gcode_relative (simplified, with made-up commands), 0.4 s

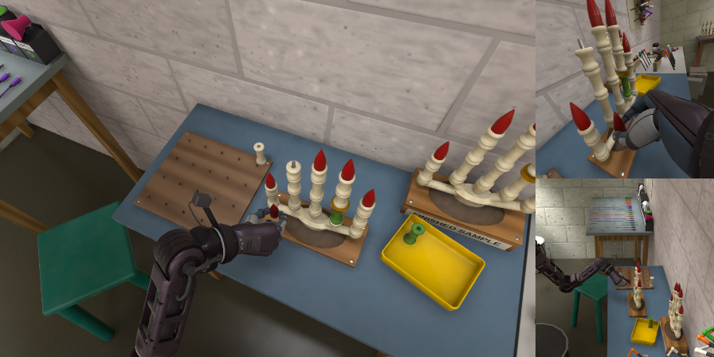R 530 -441 100, 73 -29 -62, -37 -93 0, 6, tips 12 25 104, 13 51 105, 6 37 56, -8 34 51, -18 33 46. Base. Camera 270 -460 672, 51 4 -86, -6 -100 -8

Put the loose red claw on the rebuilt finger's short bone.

G91 G1 X-9.5 Y-9.7 Z89.1 A0.1 B-0.2 C-4.6 S0.0
M100 (thumb) 0.9 3.0 -1.1
M100 (index) 1.1 -1.9 -0.7
M100 (middle) 0.1 0.6 -2.5
M100 (ring) -0.5 0.5 -1.2
M100 (little) -0.1 1.0 -1.4
